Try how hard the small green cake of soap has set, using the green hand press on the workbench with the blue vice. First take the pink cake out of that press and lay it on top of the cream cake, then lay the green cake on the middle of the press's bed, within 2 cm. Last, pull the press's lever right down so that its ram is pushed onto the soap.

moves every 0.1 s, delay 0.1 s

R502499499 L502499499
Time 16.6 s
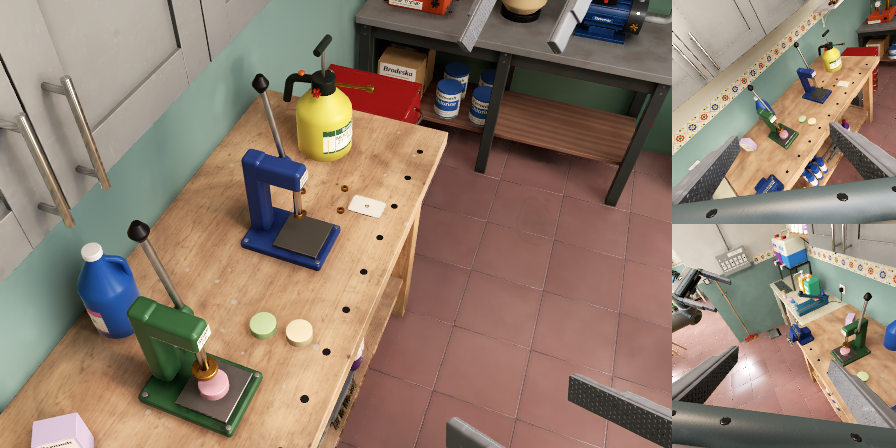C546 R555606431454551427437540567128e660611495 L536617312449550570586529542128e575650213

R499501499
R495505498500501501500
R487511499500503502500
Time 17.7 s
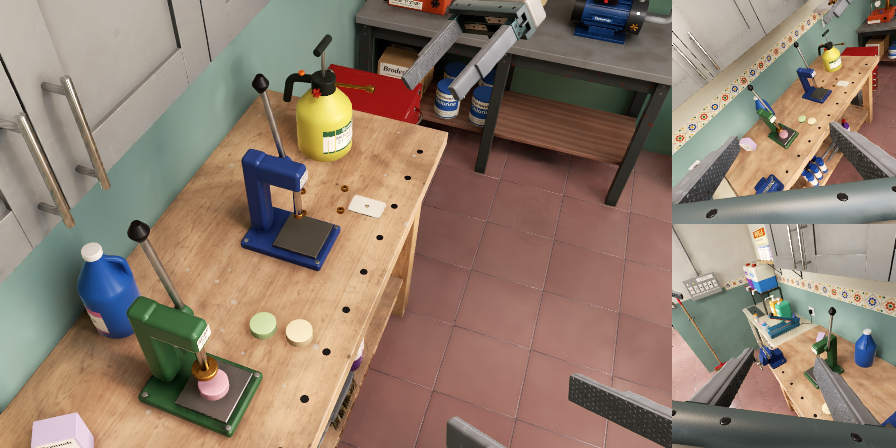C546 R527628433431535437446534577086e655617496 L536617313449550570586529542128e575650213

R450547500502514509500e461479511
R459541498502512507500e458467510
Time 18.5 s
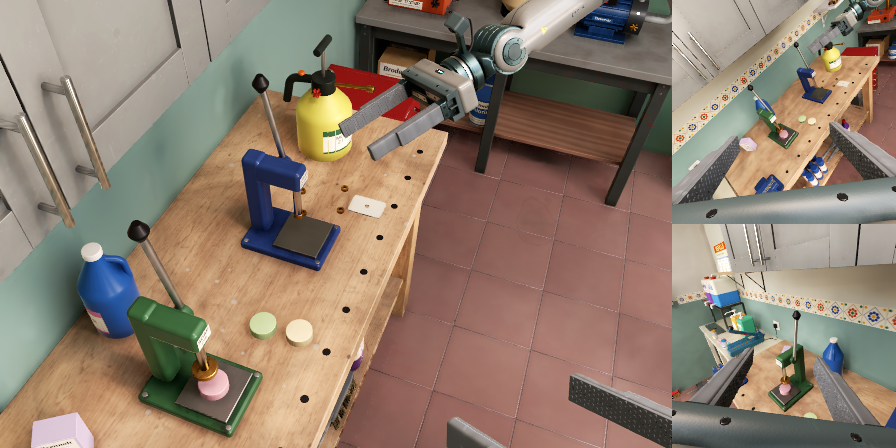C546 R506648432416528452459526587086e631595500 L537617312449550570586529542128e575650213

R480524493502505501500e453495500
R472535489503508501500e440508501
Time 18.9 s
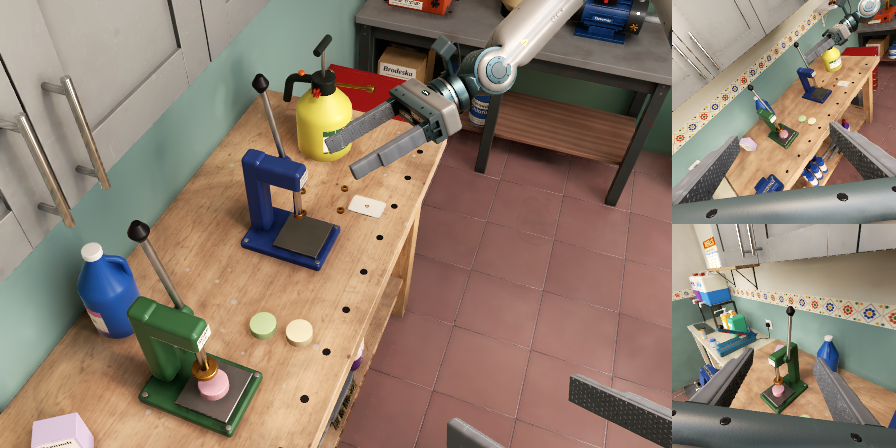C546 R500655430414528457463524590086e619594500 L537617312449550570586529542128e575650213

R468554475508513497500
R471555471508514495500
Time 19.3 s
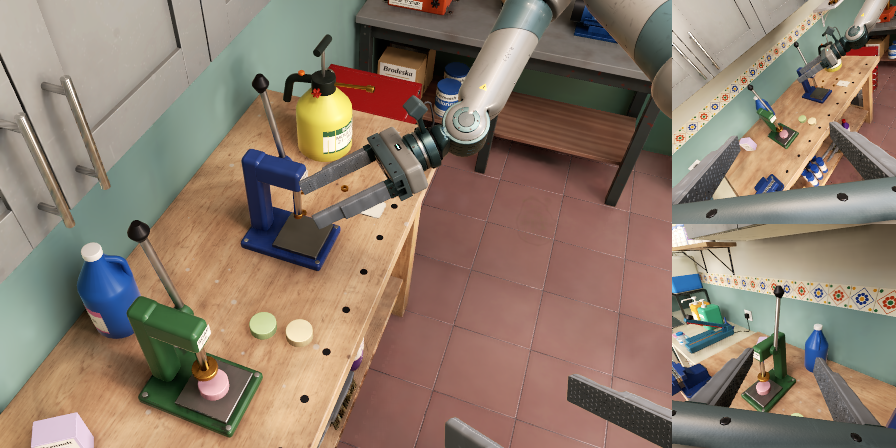C546 R486676421409534475480517597086e590615497 L536617312449550570586529542128e575650213

R474553466507512491500
R474552465507511490500
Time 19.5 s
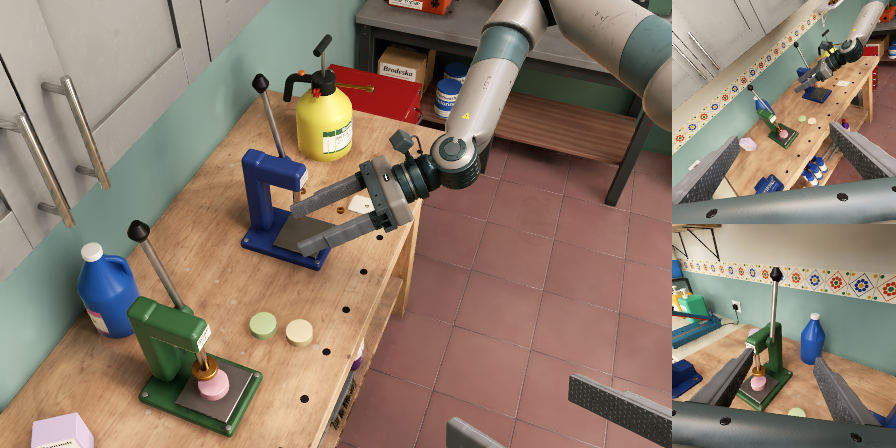C546 R483683418409537481486514598086e585622495 L536617313449550570586529542128e575650213

R474552463506510488500
R474551463505509488500
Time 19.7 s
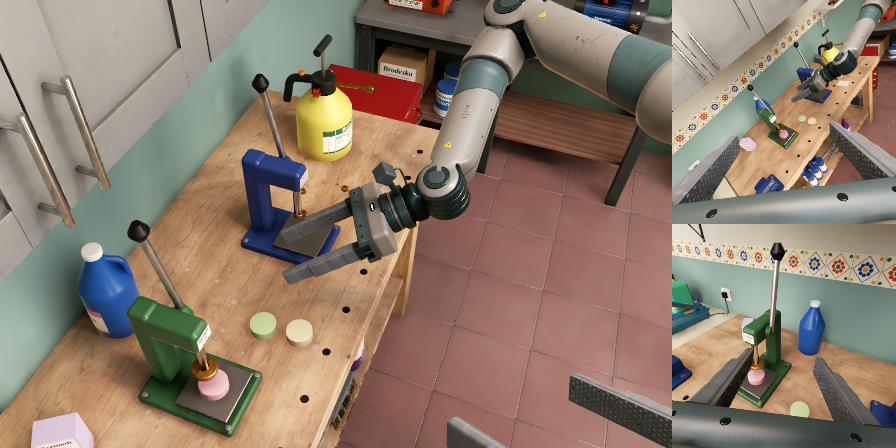C546 R477695410411545491495510599086e572640486 L536617312449550570586529542128e575650213

R474550462505509487500
R475550463504509487500
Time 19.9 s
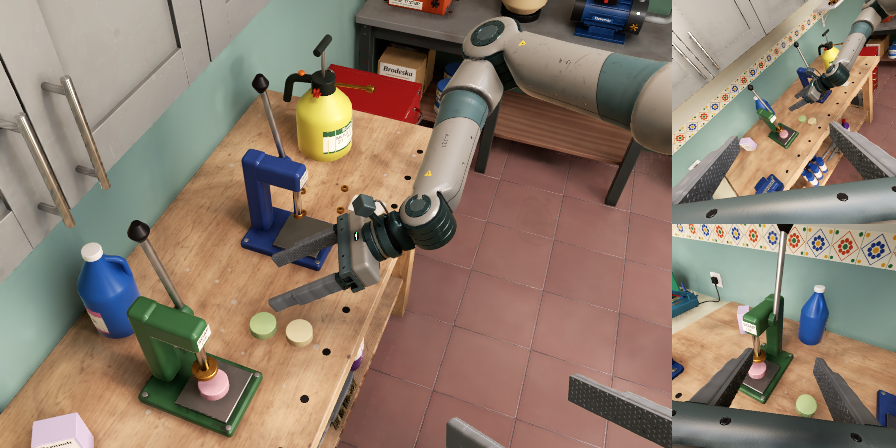C546 R472704404414551497501507600086e564649478 L536617312449550570586529542128e575650213

R474550463504508486500
R474549464503508486500
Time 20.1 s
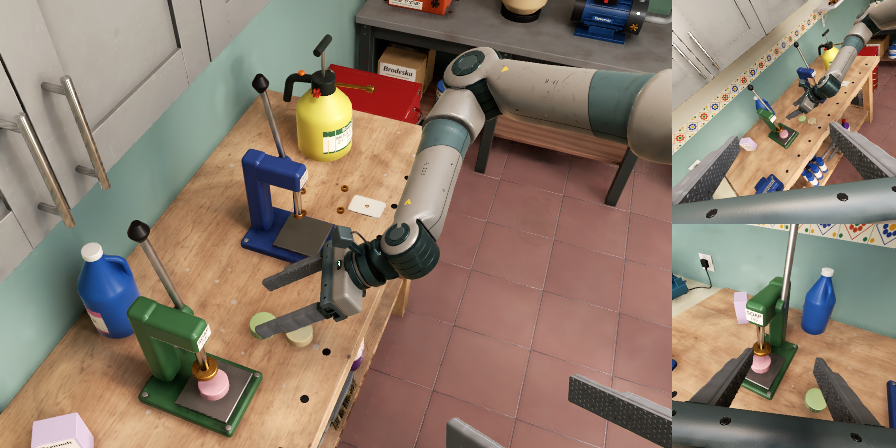C546 R468712398418558503506505600086e557657469 L536617312449550570586529542128e575650213

R475544468502507488500
R478538474501506490500
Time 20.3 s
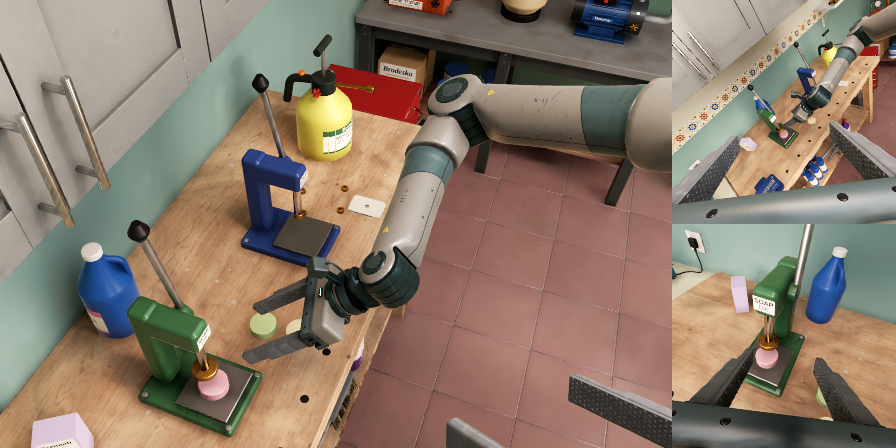C546 R463721392424564507511502599086e550662459 L536617312449550570586529542128e575650213

R483528483501504493500
R488520490
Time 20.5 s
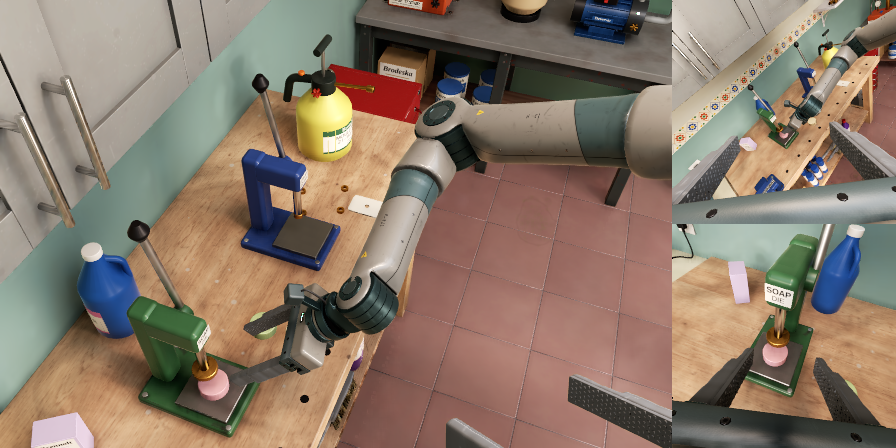C546 R459728388428568510515501599086e547665453 L536617312449550570586529542128e574650213

R493511495500501498500
hold
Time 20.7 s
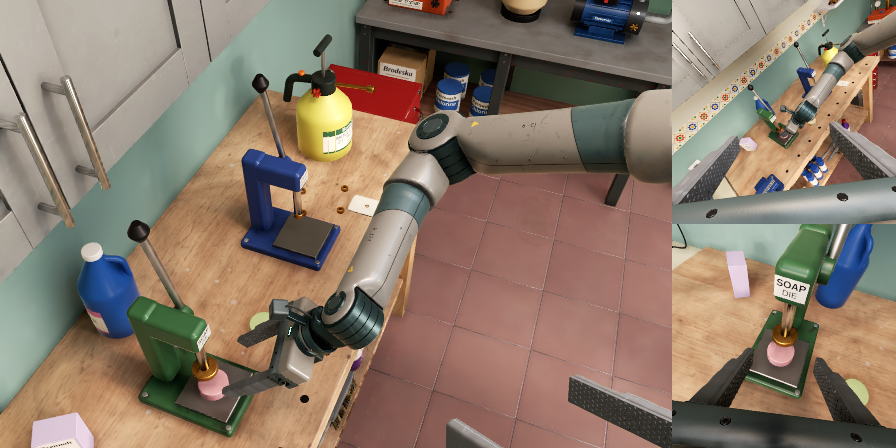C546 R457731386430570512516500599086e546666450 L536617312449550570586529542128e574650213

hold
hold
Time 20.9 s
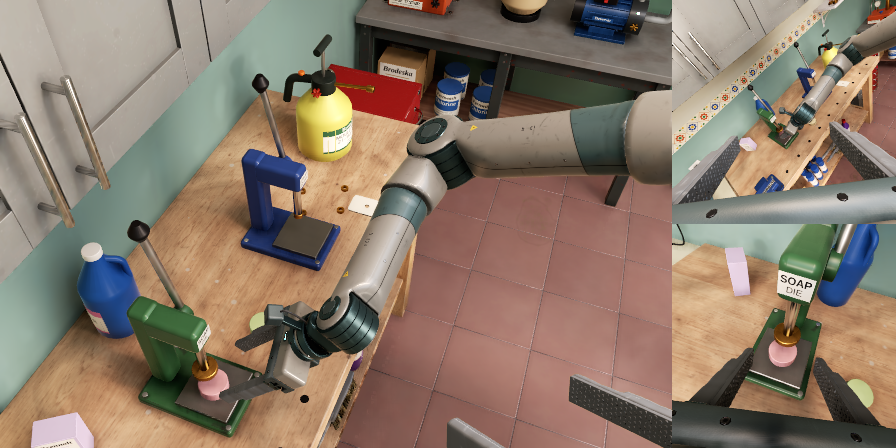C546 R456732386430570512516500599086e546666450 L537617312449550570586529542128e575650213

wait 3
R501498499
hold
hold
R498502500
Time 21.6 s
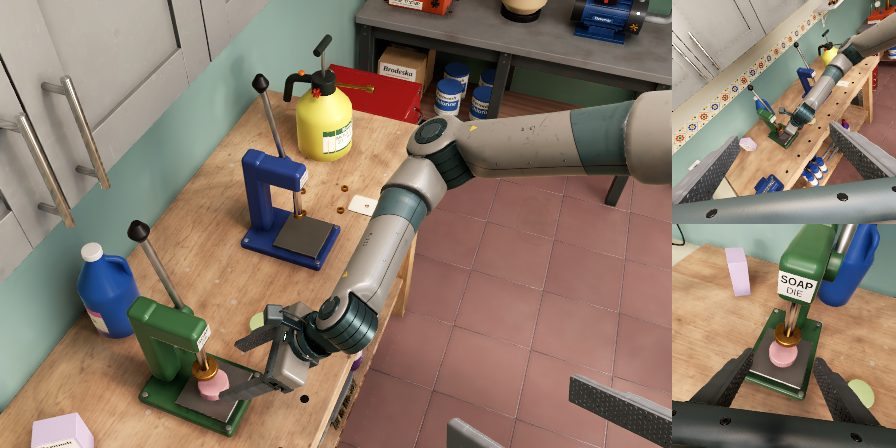C546 R456732386430570511516500599086e546666450 L536617312449550570586529542128e575650213

R493507502
R486515503
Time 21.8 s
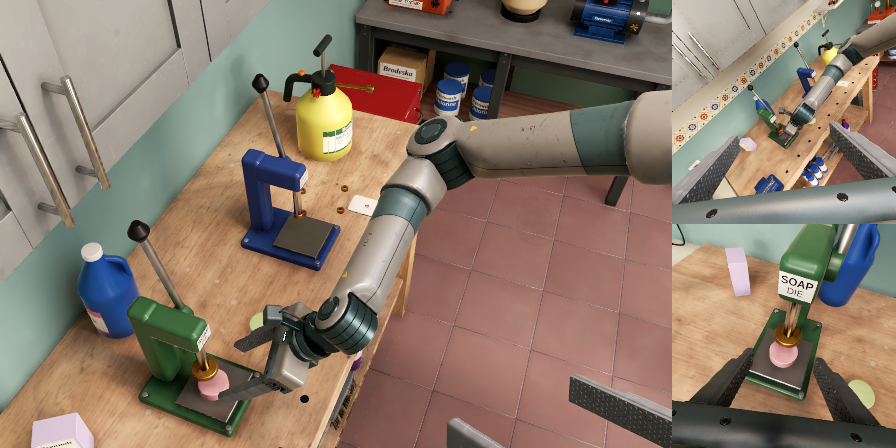C546 R456732386430570511516500599086e546666450 L536617312449550570586529542128e575650213

R479522504500501500500
R477524504
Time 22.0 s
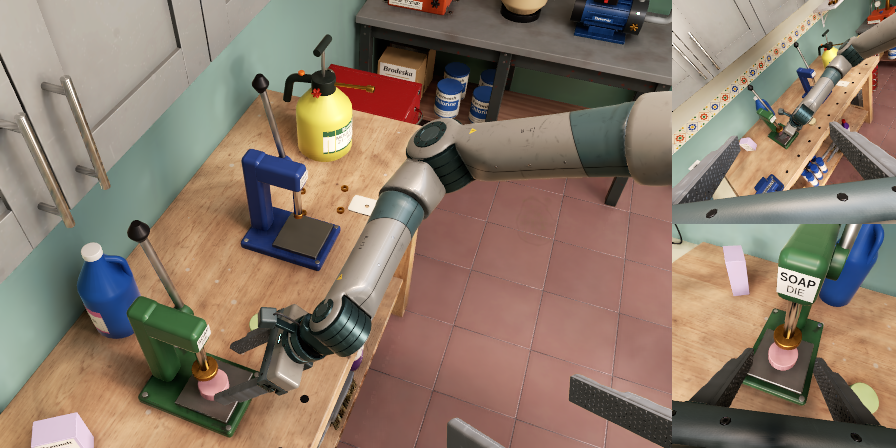C546 R452736387430571512516500599086e545668447 L536617312449550570586529542128e575650213

R478523504
R483517503500500500500
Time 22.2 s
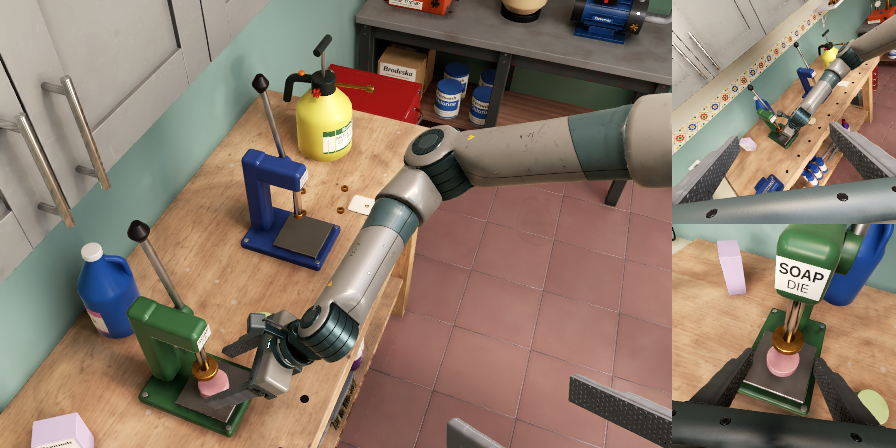C546 R448741387430571512517500599086e544669445 L536617312449550570586529542128e575650213

R488512503
hold
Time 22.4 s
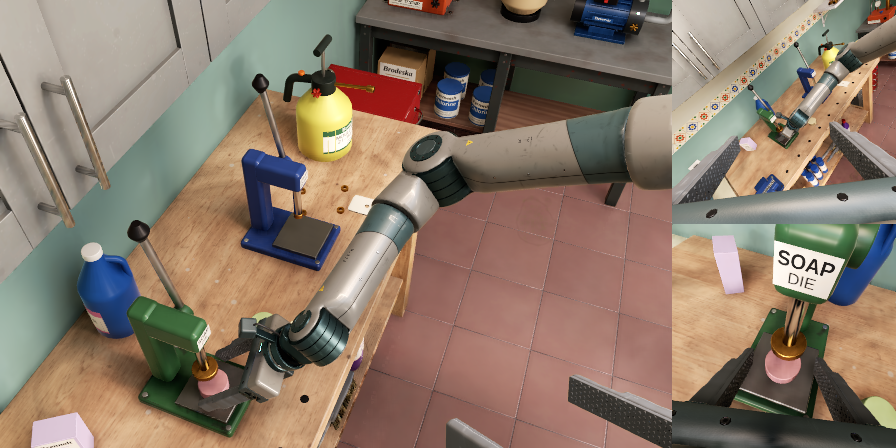C546 R446743388430571512517500599086e544670444 L536617312449550570586529542128e575650213

hold
hold
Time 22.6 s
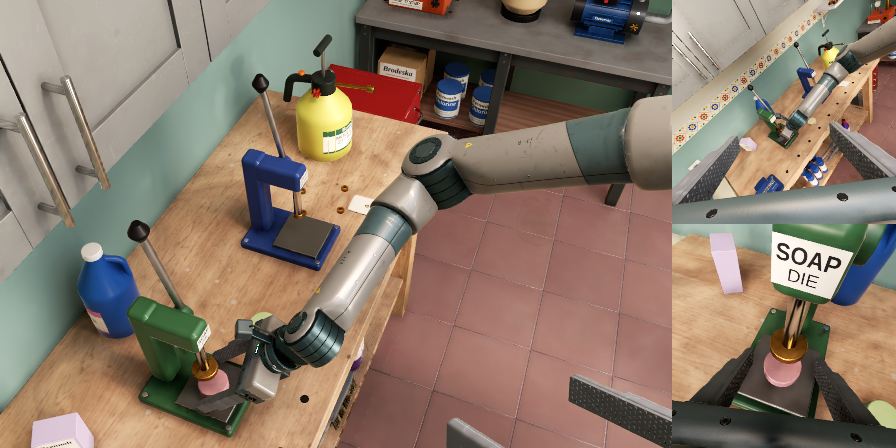C546 R444744388430571512517500599086e543670442 L536617312449550570586529542128e575650213

R501499500500500500460
R501499500500500500460
R501499500500500500460
